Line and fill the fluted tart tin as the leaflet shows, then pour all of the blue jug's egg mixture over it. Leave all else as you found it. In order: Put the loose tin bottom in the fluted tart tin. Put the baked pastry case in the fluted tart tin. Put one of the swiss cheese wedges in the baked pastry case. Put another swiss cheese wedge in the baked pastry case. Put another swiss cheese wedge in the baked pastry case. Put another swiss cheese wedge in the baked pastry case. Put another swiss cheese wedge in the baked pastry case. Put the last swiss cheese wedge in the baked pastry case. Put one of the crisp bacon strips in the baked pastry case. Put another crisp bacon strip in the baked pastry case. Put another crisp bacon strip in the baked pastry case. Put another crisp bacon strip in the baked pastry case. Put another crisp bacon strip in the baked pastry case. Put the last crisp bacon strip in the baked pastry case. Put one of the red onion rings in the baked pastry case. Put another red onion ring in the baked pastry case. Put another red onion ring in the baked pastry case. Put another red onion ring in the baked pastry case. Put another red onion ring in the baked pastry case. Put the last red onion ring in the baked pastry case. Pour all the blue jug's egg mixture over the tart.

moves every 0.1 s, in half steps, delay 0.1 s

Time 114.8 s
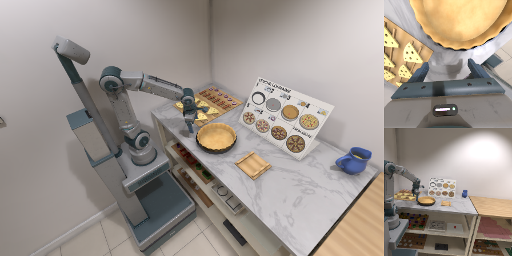C541 R484687474506598517476518405098e403590444

R461496608493464502500
R462498606494464500500
R464500606494466500500
R462502606494466500500
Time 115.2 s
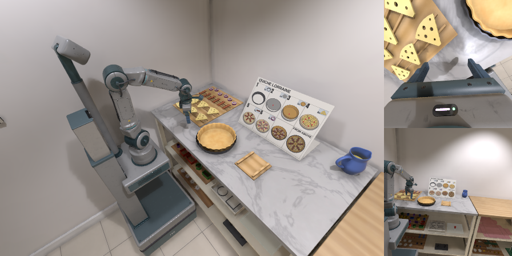C541 R476686495501599513500513401098e405590448

R464504606494466500500
R464506606494466498500
R464506606492466498500
R464508604492466498500
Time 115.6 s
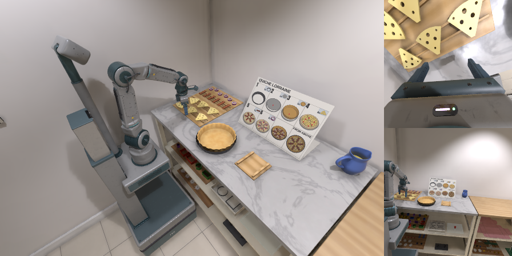C541 R468687517499600508524508403098e408590458

R466508605494466498500
R467508601495468497500e506514572
R470506591495470497500e500516568
R473506578496476499500
